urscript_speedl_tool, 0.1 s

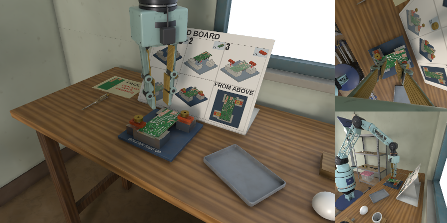R -18 314 601, 1 100 2, 90 -2 45, 36. Camera 440, 1 51 86, 100 -1 0

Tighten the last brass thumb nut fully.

speedl(in_tool([0.021, -0.050, 0.003, 0.03, 0.01, -1.58]), a=5)
rq_move(202)
